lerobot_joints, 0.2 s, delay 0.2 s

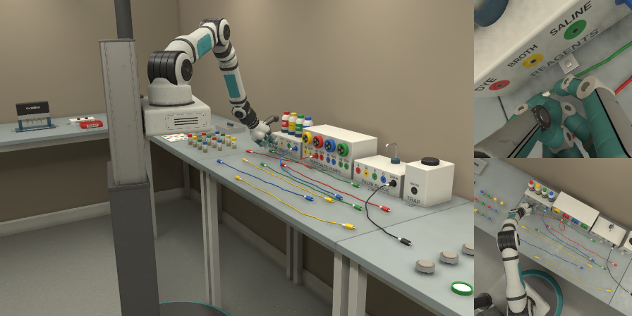R joints -52 66 83 -95 24 -53, 575 496 40, 63 14 -77, -75 -17 -64, 21, tips 0 31 91, 15 -5 147, -4 -10 126, 7 -12 109, -16 -5 147. Torso joints 767. Base. Camera -124 -1477 578, 25 93 -27, 96 -27 -3
{"j1.pos": -52.1, "j2.pos": 66.1, "j3.pos": 82.9, "j4.pos": -95.0, "j5.pos": 24.1, "j6.pos": -52.7, "grip.pos": 13, "thumb_x.pos": 0.0, "thumb_y.pos": 30.6, "thumb_z.pos": 90.6, "index_x.pos": 14.9, "index_y.pos": -4.8, "index_z.pos": 146.6, "middle_x.pos": -3.6, "middle_y.pos": -10.2, "middle_z.pos": 126.1, "ring_x.pos": 7.4, "ring_y.pos": -12.2, "ring_z.pos": 109.1, "little_x.pos": -15.6, "little_y.pos": -5.0, "little_z.pos": 146.8, "t1.pos": 767.0, "forward.pos": 0.0, "left.pos": 0.0, "turn_left.pos": 0.0}

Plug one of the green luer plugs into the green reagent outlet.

{"j1.pos": -51.5, "j2.pos": 67.8, "j3.pos": 80.5, "j4.pos": -94.1, "j5.pos": 23.7, "j6.pos": -54.4, "grip.pos": 17, "thumb_x.pos": 0.0, "thumb_y.pos": 27.8, "thumb_z.pos": 99.0, "index_x.pos": 15.0, "index_y.pos": -4.9, "index_z.pos": 146.6, "middle_x.pos": -9.6, "middle_y.pos": -14.2, "middle_z.pos": 118.1, "ring_x.pos": 10.4, "ring_y.pos": -15.2, "ring_z.pos": 101.1, "little_x.pos": -15.5, "little_y.pos": -4.6, "little_z.pos": 146.7, "t1.pos": 766.9, "forward.pos": -0.1, "left.pos": -0.1, "turn_left.pos": 0.0}
